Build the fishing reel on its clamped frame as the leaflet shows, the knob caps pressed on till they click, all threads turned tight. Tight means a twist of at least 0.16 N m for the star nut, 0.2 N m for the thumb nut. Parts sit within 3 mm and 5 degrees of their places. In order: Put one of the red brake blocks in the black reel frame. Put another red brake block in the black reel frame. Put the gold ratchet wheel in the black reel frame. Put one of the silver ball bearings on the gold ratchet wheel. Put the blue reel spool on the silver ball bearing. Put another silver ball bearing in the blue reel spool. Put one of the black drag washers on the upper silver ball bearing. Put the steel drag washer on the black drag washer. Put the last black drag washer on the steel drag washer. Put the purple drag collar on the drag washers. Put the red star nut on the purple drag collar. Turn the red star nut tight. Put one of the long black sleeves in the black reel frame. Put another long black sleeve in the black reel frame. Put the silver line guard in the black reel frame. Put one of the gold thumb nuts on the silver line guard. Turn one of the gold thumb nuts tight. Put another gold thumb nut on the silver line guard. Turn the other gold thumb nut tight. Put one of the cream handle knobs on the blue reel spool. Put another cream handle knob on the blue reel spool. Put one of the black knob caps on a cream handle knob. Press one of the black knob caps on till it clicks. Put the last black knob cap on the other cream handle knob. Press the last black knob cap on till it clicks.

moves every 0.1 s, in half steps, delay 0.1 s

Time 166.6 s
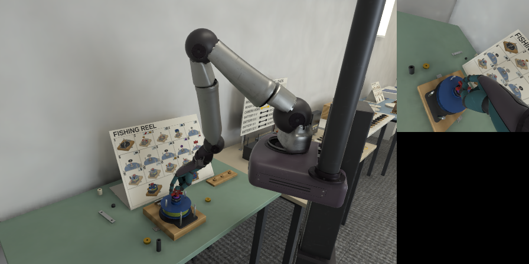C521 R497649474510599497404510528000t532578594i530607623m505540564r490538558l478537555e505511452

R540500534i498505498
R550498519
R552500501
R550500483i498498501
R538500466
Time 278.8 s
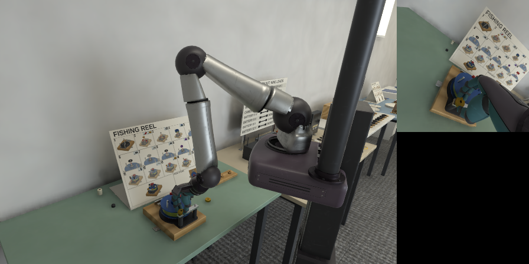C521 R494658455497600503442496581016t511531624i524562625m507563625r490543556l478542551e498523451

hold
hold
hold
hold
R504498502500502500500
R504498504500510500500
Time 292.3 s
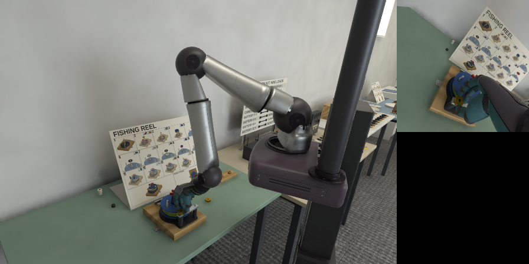C521 R495658456498600504440496580013t516532624i526564626m505556624r490543556l478541551e498524453

R502498500500500500500
hold
Ri494478491
hold
R504498500m500493497
hold
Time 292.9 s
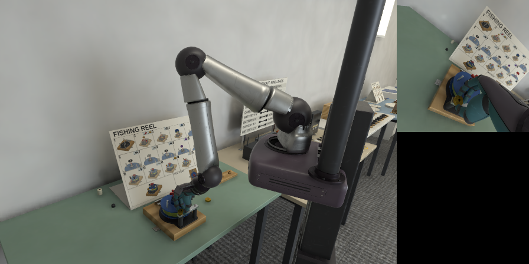C521 R495658456498600504440496580013t516532624i525565626m506556623r490543556l478541551e498524453

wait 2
R502498500t509530487i496478491m500494497
R498498498t505515495i498489497m500497499
R494498498498502502500t500499500i501500500m500501500
R494492496t500498500i500502500m500502500
R496486496t501496500i500504500m500504500
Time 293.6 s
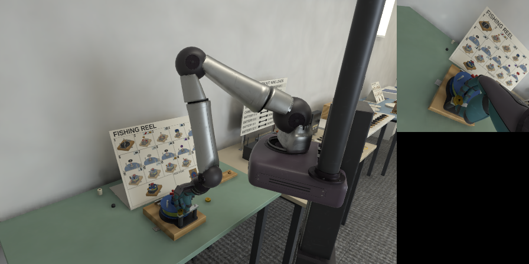C521 R495658456498600503440496580017t515530624i525566626m506558624r490543556l478541551e498524453

R496480498t501493500i499508500m500511500r500499502l500499501
R498478498t500493500i499505500m501512500r500499504l500499503
Rt499496500i499500499r500497505l501497504
R504492502m500503501r500499506l501499505
Ri500498500
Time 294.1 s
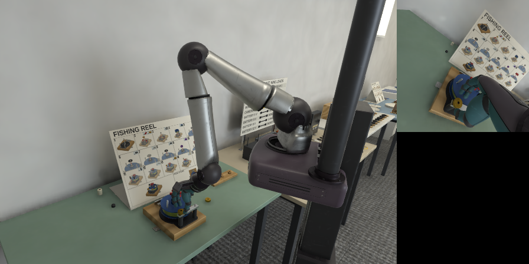C521 R494655455497600503440496580034t516523624i524572626m506571624r490541560l478540554e499520453

Rr499501503l500500503
Rt500501500m500499500r500500502
Rr500500502l500500502
hold
Rr500500501
R504498502
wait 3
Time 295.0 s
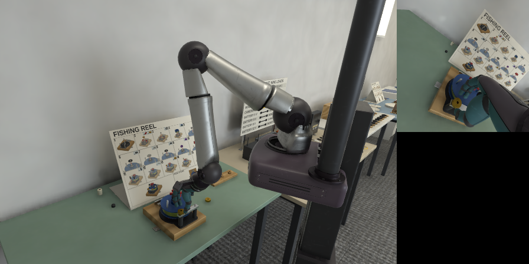C521 R494654456497600503440496580032t516523624i524570626m506570625r490541566l479539560e500520453

R502500500t499499500i500499500
R502500500500496500500t500506499i500496499m500497499r500500499l500500499
R502500500500468500500t500499500i500499500m501500500r500499500l501500500
R502498502500438500500t501508499i500496499m500496499r500500499l500500499
R504498502500416500500t500498501i500502501m500501501r500500501l500500501
R504498502500408502500
R504500500498406502500
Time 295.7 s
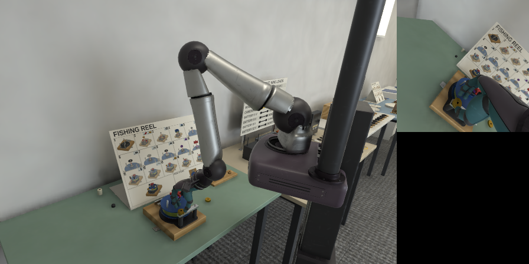C521 R494654456497600502419496559025t516528624i524567625m506568625r490540566l479539559e500520455

R504500500498412500500
R506506502498438500500
R504512502
R504518500
R502518500500498502500
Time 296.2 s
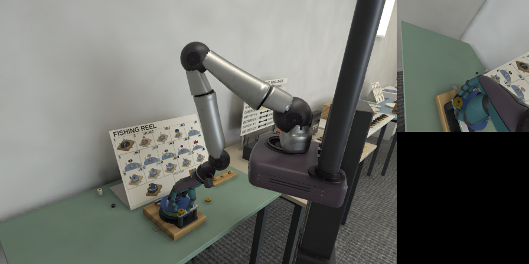C521 R494656456496600500400496507031t515524625i524570626m506570626r490540567l479539560e500521465

hold
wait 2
R502500500
hold
Rt500506500i500493500m500494500
hold
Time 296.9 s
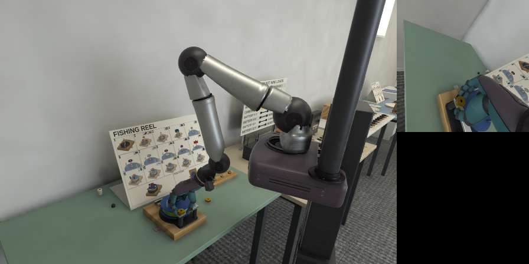C521 R494658455495600500400495506030t515524625i524569626m506569626r490540567l479539560e499525465

R500498502t500506500i500492499m500494500
Rt500505500i500497499m500499499
R502498500500502500500t500506498i499494498m500496498r500500499l500500499
Rt502520493i498488496m500490496r500500497l500500497
Rt503531486i497482493m499484493l501500497
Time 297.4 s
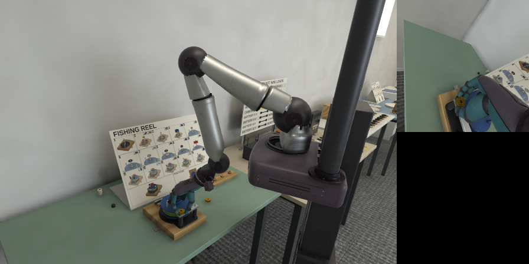C521 R494658455496600500400496507019t515530625i524563626m506564625r490540566l478539559e499524465

Rt504533485i497481493m499484493r500500497l501501497
R502498502t504533485i497481493m499484493r500500497l501501497
Rr500500497
R502498502500504500500r500500497l500500498
R502498502500514500500r500500497l500500498
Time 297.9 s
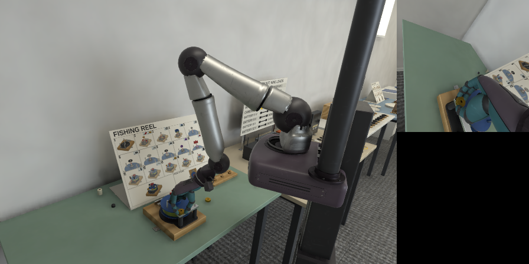C521 R494658455496600500400496507016t515531624i525562626m505563625r490540561l479540555e499525465

R502498500500526500500
R502498500500536500500r500501497l500501498
R502498502500538500500
R502498502500538500500
R502498504500536500500t509533485m500483492r499501499l500501499
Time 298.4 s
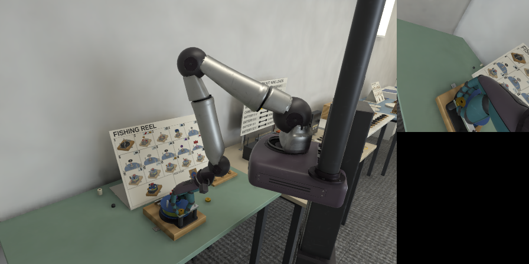C521 R494658455496600500404496528016t511531624i525561625m506563625r491541557l479541552e498525461

R504498502500526500500
hold
R502498502500494500500t512533485r500502499
hold
Rt514533485
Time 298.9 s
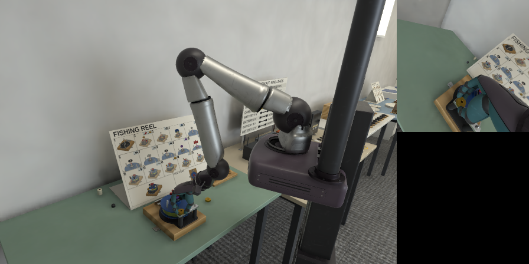C521 R494658455496600501408496539016t510531624i525560625m507564625r490543556l478542551e498525460

hold
hold
R504498504500510500500t514534484m498482491
R504498506500518500500
R504498506500524500500
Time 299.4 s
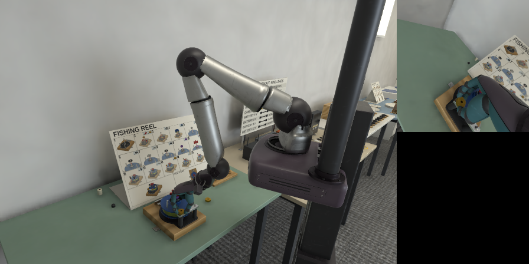C521 R494658455496600501409496541016t511531624i525560625m506564625r490543556l478542551e498525459

R504498504500526500500t515534484i495482493
R502498504500522500500
R502498504500516500500
R502498504500512500500
R502498502500510500500t515534483i496479491m500485493
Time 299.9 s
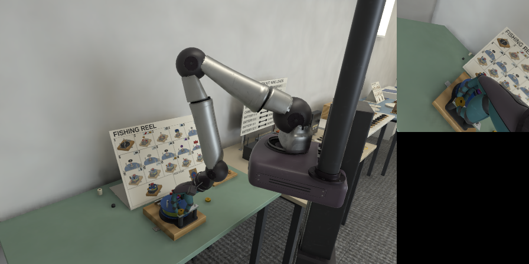C521 R494658456496600501415496553016t513531624i524563626m506560624r490543556l478542551e498525458

R502498500500510500500m500488494
R502498498500510500500
R500498498500514500500
R500498498500520502500
R500498498500524502500
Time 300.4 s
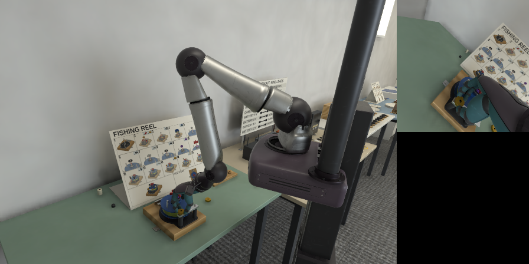C521 R494658456496600502420496560016t513531624i525562626m507561624r490543556l478542551e498525456

R500498498500526500500
R500498500500526500500
R502498500500526500500
R502498502500526500500
R502498502500526500500
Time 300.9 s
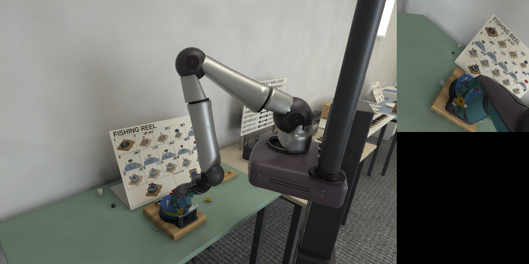C521 R494658455497600502433496574016t516531624i525561626m507563624r490543556l478542551e498524454

R502498502500518500500
Rt513534484m499484494
hold
R502498502500498500500
hold
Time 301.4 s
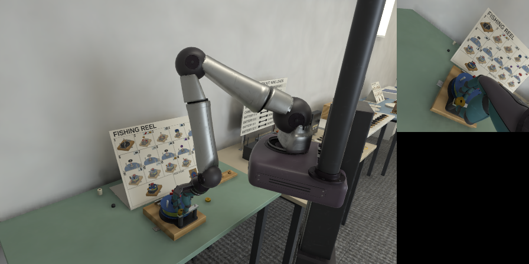C521 R494658455497600503438496578016t515531624i526561625m507563625r490543556l478542551e498524454

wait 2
Rt515535483m498483492
Rt508518494i497489497m499491497
Rt499500500i500499500m501500500
R504496502t500498500i500502500m501502500
R504490502t501497500i500505500m500504500
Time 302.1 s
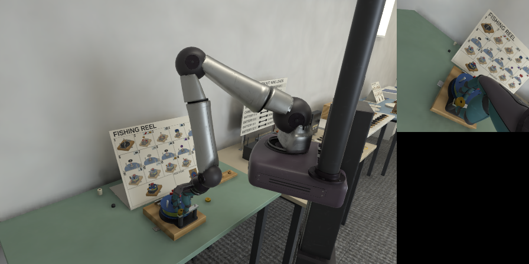C521 R494658455497600503437496578019t513529624i526562626m507564625r490543556l478542551e498524454

R504484500t501494500i500509500m500508500r500499502l500499501
R504480500500502500500t501494500i499509499m499506500r500496504l501497503
R504482500t500496500i498504499m499502500r500499505l500499504
Rt500499500r500499503l500499503
Rt500501500i499499500r500501504l500501504
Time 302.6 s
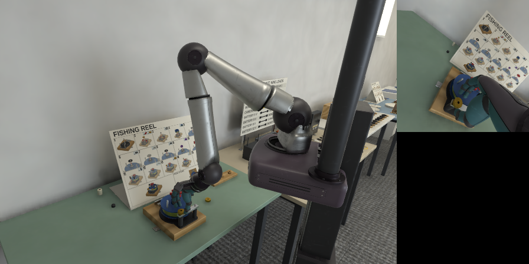C521 R494655455497600503438496578034t515522624i524571625m506570625r490541561l478540555e499520454

hold
Rr500501503
Rr500500502l500500501
R502486502500496500500t500496500i500504500m500504500
R504462504500490500500r500499501l500499501
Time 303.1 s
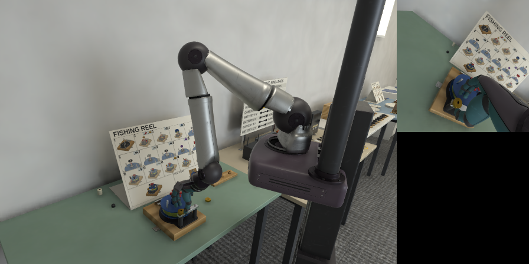C521 R494654455497600503438496578034t515523624i524571625m506571625r490541565l478540558e500520454

R510440516498482500500r500499501
R522426536498470500500
R533442564498462500500l501499501
R545476586500458500500
R553514599500456498500
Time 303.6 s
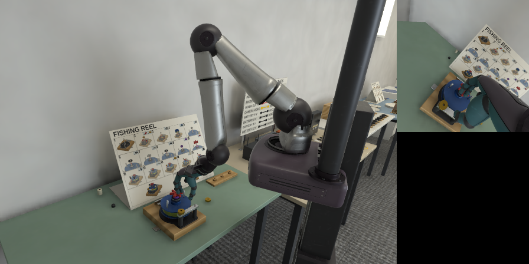C521 R498642465497600502422497562040t515519624i524574625m506574625r490540566l479539560e509507464

R555538599498456498500
R553552595498454498500
R553558593498454500500
R553560591498454500500
R551562591498454500500
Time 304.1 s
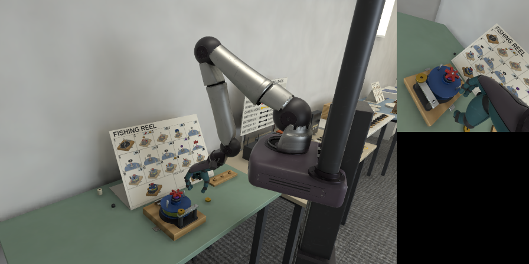C521 R510653486498600500405498532040t515519624i524574625m506574625r490540566l479539560e512520492

R549564589500454498500
R547564585500456498500
R543562576500460498500
R539558564500464498500
R529552548500472498500
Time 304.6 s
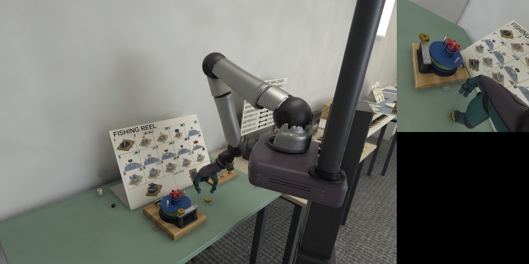C521 R519666503500600500400500503040t515519624i524574625m506574625r490540566l479539560e519531508

R518546528500480500500
R508534514500488500500
hold
hold
R502500498
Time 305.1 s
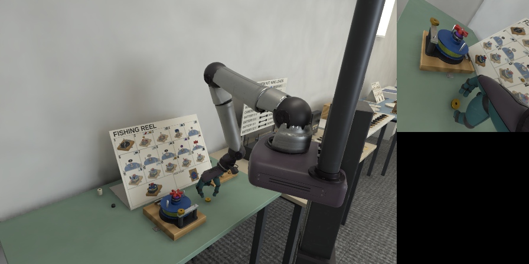C521 R522674509500600500400500490040t515519624i524574625m506574625r490540566l479539560e521540513

hold
hold
hold
hold
R500498498
R500498496
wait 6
R500514500
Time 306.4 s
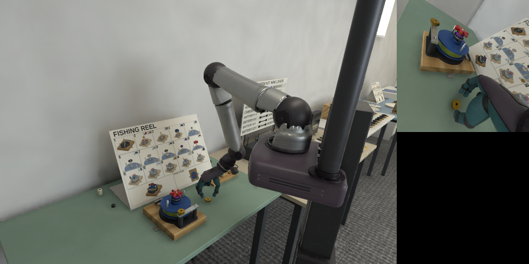C521 R522674508500600500400500490040t515519624i524574625m506574625r490540566l479539560e521540513

R500530500
R502536500
R502530500
R502518498
hold
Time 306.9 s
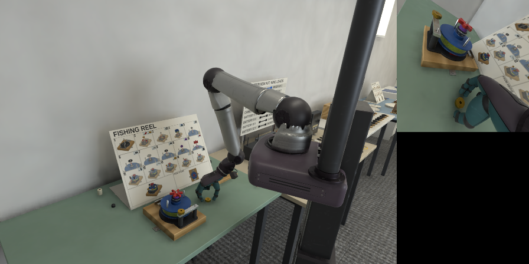C521 R522680508500600499400500490040t515519624i524574625m506574625r490540566l479539560e520545514

hold
hold
Rt500504500i500496500m500495500
hold
Rt500504500i500496500m500495500
Rt500503500i500496500m500495500
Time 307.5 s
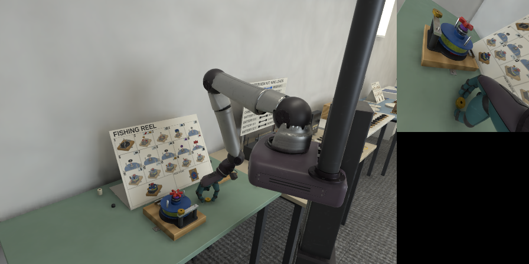C521 R521681508500600500400500490032t515523624i524571625m506569625r490540566l479539560e520546514

Rt500503500i500496500m500495500
Rt500503500i500496500m500495500
Rt500504500i500496500m500495500
Ri500496500m500495500
Rt500499500i500496500m500501500
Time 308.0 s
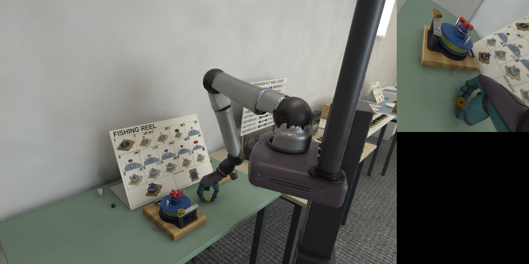C521 R521681508500600500400500490022t515526624i524564625m506563626r490540566l479539560e520546514

R502500500i500496500m500501500
Ri500496500
Rt500501500i499500500m500499500
Rt501507499i499499499m500497499l500500499
Rt501513498i499496499m500494498r500500497l500500497
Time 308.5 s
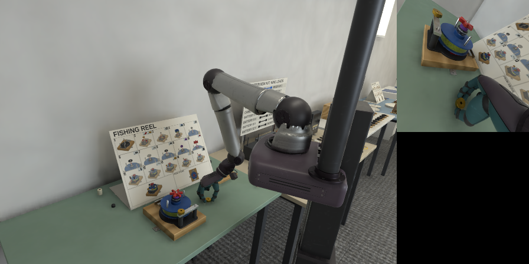C521 R521681508500600500400500490022t515525624i524561625m506563625r490540566l479539560e520546514

Rt501515496i499493498m500494497l501500497
R500496498r500500497
R500480496500494500500t501512497i499493498m499493498r500500497l501501497
R500458494500486500500t500509498i499494498m499494498
R496436482500474500500r500500497l500500498
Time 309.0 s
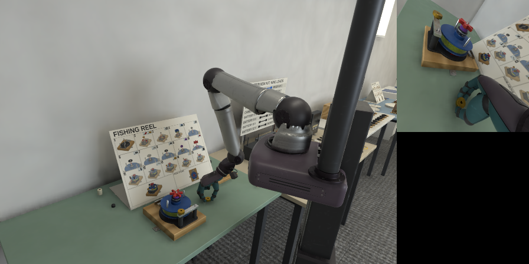C521 R521678508500600500401500487019t515528624i523561625m506562625r490540561l479540555e520543514

R490424468500466502500r500500497l500500498
R483424450500458500500t501510498l500500498
R479430436500456500500t502512497r500501498l500501498
R475438426500454500500t502513497i499494498m500494498
R473444422500454500500t502515496i499493498m500493497r499501499l500501499
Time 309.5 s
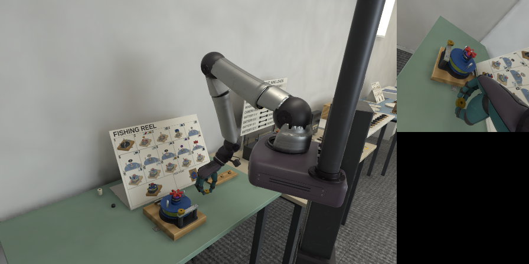C521 R517662497500600500409500458019t514527624i523561625m506562625r491541557l479540552e516527503

R471450420498454500500t501513497i499494498m500494498r499501499l500501499
R471454416498456500500t501510498i500495499m500495499
R471458414498456500500r500501499
R471462414500456500500m500495498r500501499l500501500
R473470418500458500500
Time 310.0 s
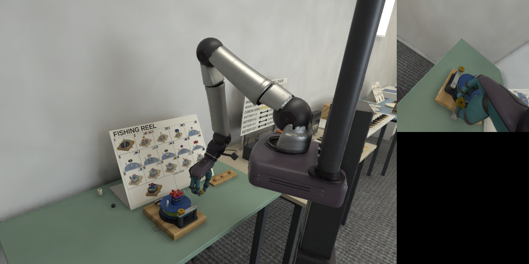C521 R511653481500600500427500432019t514527624i524561625m506562626r490542556l478541551e513518491

R475478426500462500500
R481498446500472500500
R488514466500480500500
R496516484
hold
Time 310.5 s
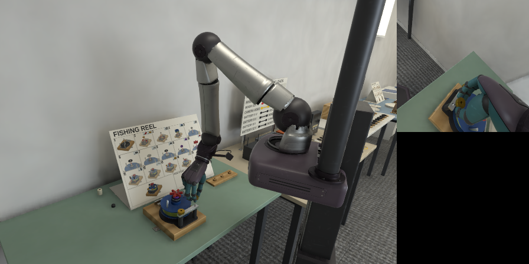C521 R506652467500600500445500416019t514527624i524560625m506562625r490542556l478542551e509514479

hold
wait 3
R504500502
hold
hold
R502498502
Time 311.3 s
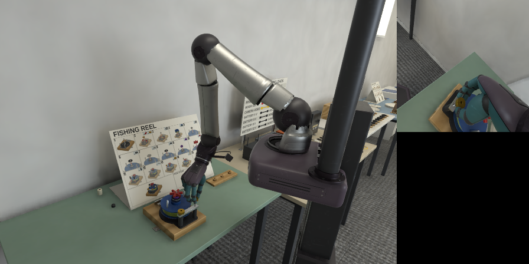C521 R506652467500600500446500416019t514527624i524560625m506562625r490542556l478542551e508515479

hold
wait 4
R502500500t502510497i498495498r500501500
R504502500
R504506500
R504508500
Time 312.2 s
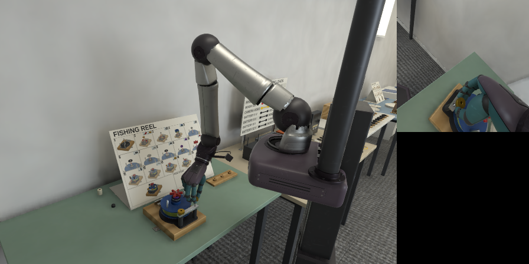C521 R506652467500600500446500416019t515527624i523561625m506562625r490543556l478542551e508515479

R502512500
R502512500
R502514500
R502512500
R504512500
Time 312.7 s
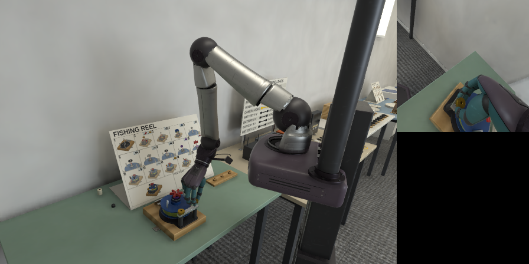C521 R506656467500600500446500416019t515527624i523561625m506562625r490543556l478542551e507518481

R504512500
R502512500
hold
hold
Rt501512497m500495498
Rt501514497i499494498m500494498
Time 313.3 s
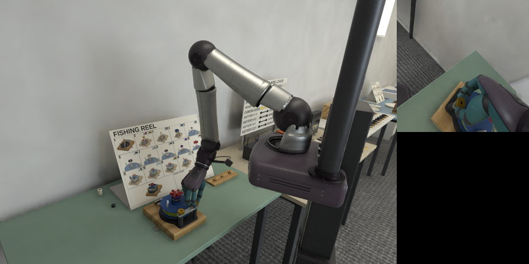C521 R506658467500600500445500416019t515527624i523560625m506561625r490543556l478542551e506520481

Rt501515496i499493498
R502500502
R502500504t501514497i499494499
R502500504500516500500i499494498
R500500504500556500500e508504520
R500500502500594500500
R500500502500618500500e498518514
R502500502500624500500
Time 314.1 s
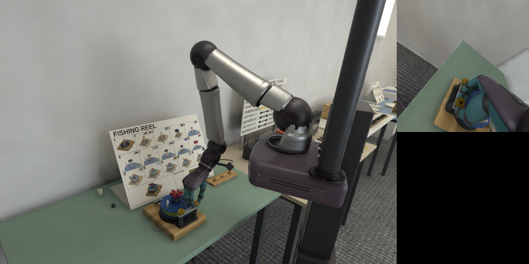C521 R506657468500600499414500450019t515527624i524560625m506561625r490543556l478542551e507521485

R502500502502626500500
R502500502502626500500
R504500502502626500500
R504500502502624500500t501513497i499495499m500495498
R504500502502624500500
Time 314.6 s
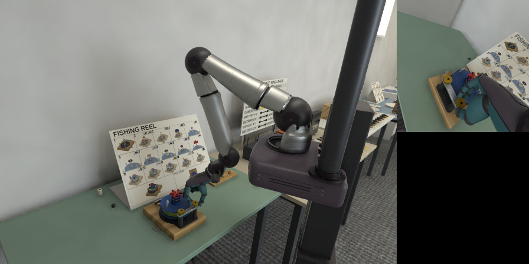C521 R506658468500600499409501542019t514527624i524560625m506561625r490543556l478542551e502526479

R504500500502626500500
R504500500502626500500t502513497
R504500498502626500500
R502500498500626500500e504500510
R502500498500626500500
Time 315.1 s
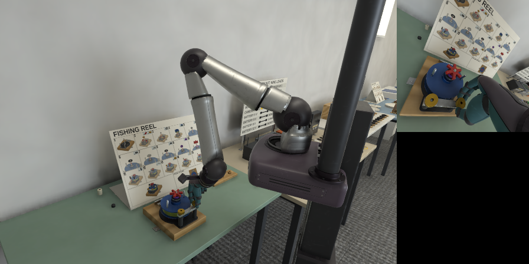C521 R506657468499600501473499596019t514527624i524560625m506561625r490543556l478542551e500526473

R502500498498626500500
R502500498498626500500
R502500498498626500500
R500500498498626500500
R500500498498626500500
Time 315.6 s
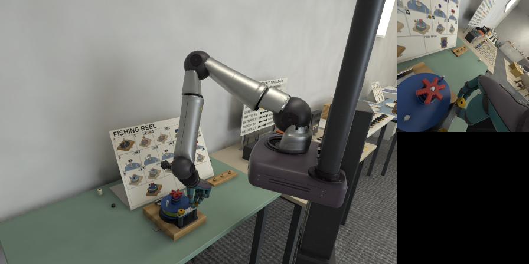C521 R506657468500600501564500577019t514528624i524561626m506562626r490543556l478542551e503528483

R500500498498626500500
R500500500498624500500t503511497i499493498m499492497
R498500500498608500500
R498500500500570500500
hold
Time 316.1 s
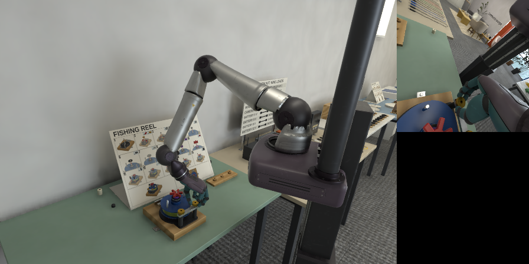C521 R507657468501600500600499493018t515529624i524562626m506562626r490543556l478542551e512533501

hold
hold
R500498500t502509498m500494498
R500498500500492502500t501504499i499497499m500497499
R500498500500454502500t500499500i500501500m500501500
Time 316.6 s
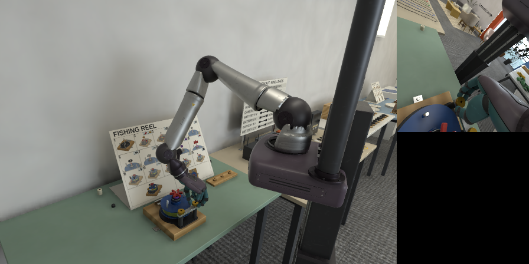C521 R507657468501600500599499489019t515529624i524562626m506562626r490543556l478542551e513533502

R500498500500410502500t500497500i500503500m500503500
R500498500500378500500t500495500i500504500m500504500
R500498500500368500500t499494500i499507499m500506499r500498503l501498502
R502498502500366500500t500498500r500499503l500499503
R502498502502366500500i500502500m501502500r500498506l501498505
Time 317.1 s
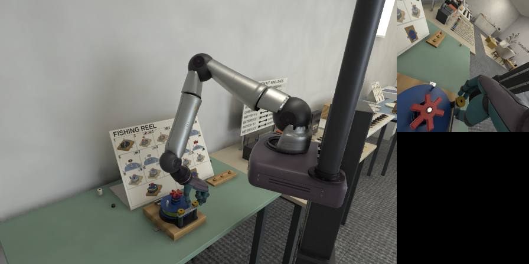C521 R506657468500600499576500565032t515523624i524570625m506569625r490542558l478541553e505530488

R502498502502366502500r500499505l500499504e477478426
R502498500502366502500t500501500r500500504
R502498500500364500500r500500502l500500502
R502498500500364500500r500500502e490492456
R502498500500366500500l500500502
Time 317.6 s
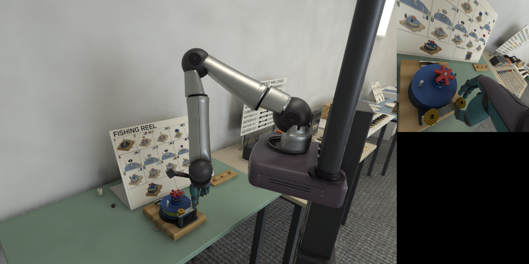C521 R506657468500600500484500599031t515524624i524570626m507570626r490541564l478540558e501525474

R504498500500366502500r500500502
R504498498500368502500r500499501
R506498496500370502500l501499501e508504534
R506498498500372500500e521498558
R506498498498372500500
